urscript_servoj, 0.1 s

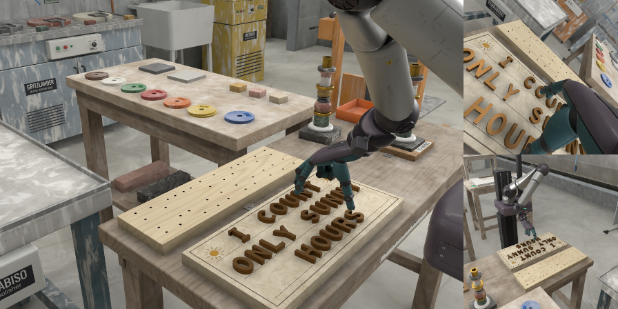R joints -45 56 -57 137 133 57 -123, 414 4 118, 0 0 -100, 98 21 0, 96, tips 15 -12 123, 23 105 124, 6 106 125, -10 40 66, -21 39 59. Torso joints 767. Base. Camera -52 713 601, 66 -62 -43, -68 -73 1
servoj([-0.7825, 0.9855, -0.9917, 2.3972, 2.3160, 0.9921, -2.1542])
rq_move(0)
set_thumb([0.015, -0.012, 0.123])
set_index([0.023, 0.105, 0.124])
set_middle([0.006, 0.106, 0.125])
set_ring([-0.010, 0.040, 0.066])
set_little([-0.021, 0.039, 0.059])
set_torso([0.767])
set_base([0.000, 0.000, 0.0000])

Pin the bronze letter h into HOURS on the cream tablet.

servoj([-0.6317, 0.9537, -1.0694, 2.3127, 2.1352, 1.0127, -2.0971])
set_index([0.023, 0.106, 0.124])
set_little([-0.021, 0.039, 0.060])
